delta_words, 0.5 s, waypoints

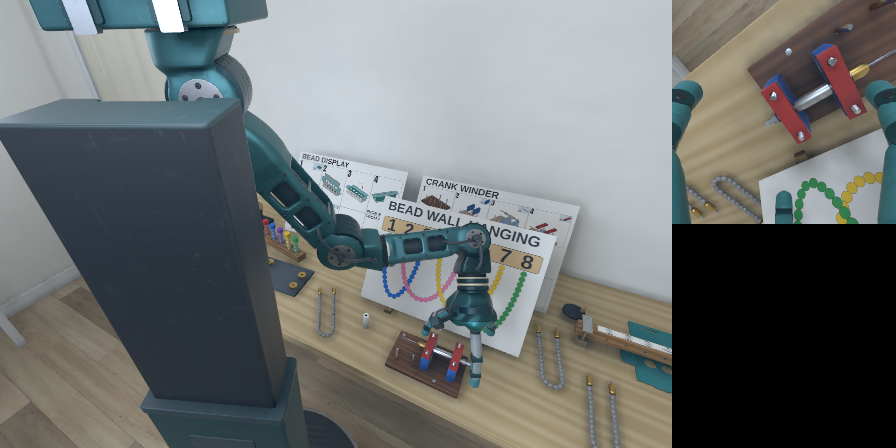R 261 644 469, 2 100 -5, 5 5 100, 148, tips 0 -84 153, 73 42 153, -73 42 153. Base. Camera 738, -2 56 83, 100 3 0

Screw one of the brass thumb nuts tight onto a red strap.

R left 27 up 37 away 28 ccw 3 tipleft 1 close 20t500512500i489493500m511493500
